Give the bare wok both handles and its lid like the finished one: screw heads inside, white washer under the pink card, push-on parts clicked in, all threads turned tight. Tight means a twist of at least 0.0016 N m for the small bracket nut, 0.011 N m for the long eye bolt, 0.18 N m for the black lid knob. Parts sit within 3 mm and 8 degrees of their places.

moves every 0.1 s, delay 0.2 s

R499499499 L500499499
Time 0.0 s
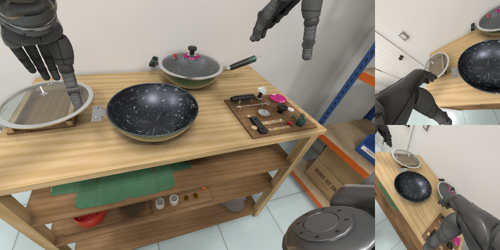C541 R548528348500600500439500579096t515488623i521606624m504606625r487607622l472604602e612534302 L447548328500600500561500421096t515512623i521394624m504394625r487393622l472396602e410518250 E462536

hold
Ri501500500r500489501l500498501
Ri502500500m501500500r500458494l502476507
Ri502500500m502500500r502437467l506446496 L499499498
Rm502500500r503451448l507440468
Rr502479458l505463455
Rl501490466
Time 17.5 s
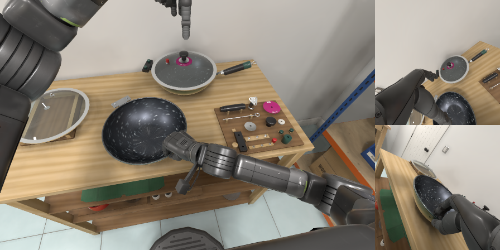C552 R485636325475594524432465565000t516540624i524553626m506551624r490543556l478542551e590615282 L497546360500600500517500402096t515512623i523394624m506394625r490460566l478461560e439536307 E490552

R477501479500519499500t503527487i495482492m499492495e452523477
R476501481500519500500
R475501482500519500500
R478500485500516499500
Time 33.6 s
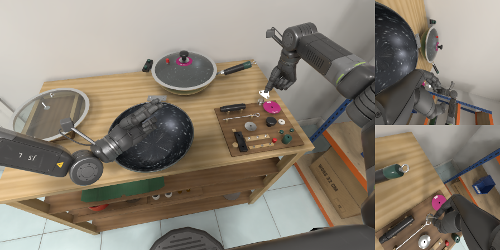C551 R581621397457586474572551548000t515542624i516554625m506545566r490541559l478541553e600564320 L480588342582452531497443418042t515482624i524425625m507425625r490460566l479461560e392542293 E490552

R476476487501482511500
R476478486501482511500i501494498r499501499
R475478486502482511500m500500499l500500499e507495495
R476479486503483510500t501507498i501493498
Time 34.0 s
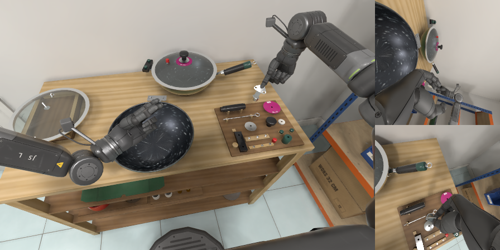C552 R570612386452580463550559564000t515542624i516554625m506545566r490541559l478541553e603564311 L479590336582452530497443418042t515482624i524425625m507425625r490460566l479461560e391544288 E490552

R476478486503483511500t502508497i502492497m500500498r500501499
R476479486503483511500r500501498l500500499
R475480486504482511500i501492497
R475481486504483511500m500500499
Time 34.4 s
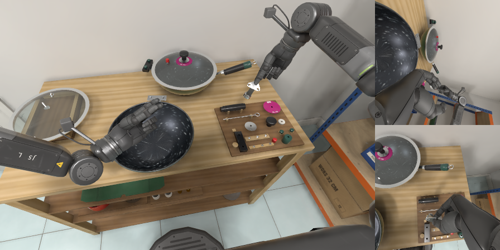C552 R560603380451574454523562575000t515542624i517553625m506545564r490542557l478541552e605562309 L479590336582452530497443418042t515482624i524425625m507425625r490460566l479461560e391544288 E490552

R475481486505483511500
R475481486505483511500
R475483486506484511500
R475483485506484511500
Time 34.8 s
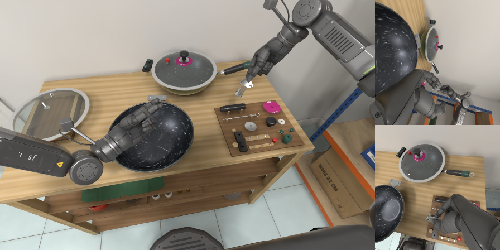C551 R551594380453570447493558582000t515542624i516554625m506545563r490543556l478541551e607562315 L480588342582452531497443418042t515482624i524425625m507425625r490460566l479461560e392542293 E490552

R475483485506484511500
R474483485507484511500
R475485485507485511500t501509497i501491496
R475485485508484512500i502490496
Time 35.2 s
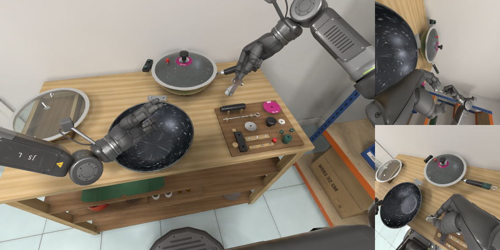C552 R540589368455568442466547581000t515542624i516554625m506545563r490543556l478541551e605565309 L479590336582452530497443418042t515482624i524425625m507425625r490460566l479461560e391544288 E490552

R475486485508485512500
R474486485508485511500e494505503
R475486485508486511500t501510497e494505503
R475487484509486512500e494506503
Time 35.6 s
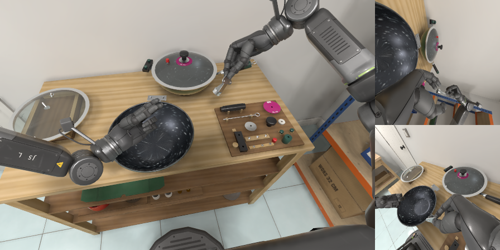C552 R528583362457567440439528574000t515542624i517553625m506545563r490543556l478541551e603568310 L479590336582452530497443418042t515482624i524425625m507425625r490460566l479461560e391544288 E490552

R475488484509486513500i501489496
R475489485510487512500t502510496
R475489485510487512500
R475490484510487513500t502511496i502488495
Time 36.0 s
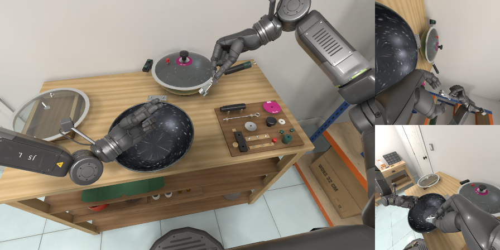C552 R520578356458568440424509564000t515543624i516554625m506545563r490543556l478541551e601571310 L479590336582452530497443418042t515482624i524425625m507425625r490460566l479461560e391544288 E490552

R475490484510488513500
R478492486509490511500
R482493488507491509500t502512496i502488495
R487495491505493507500
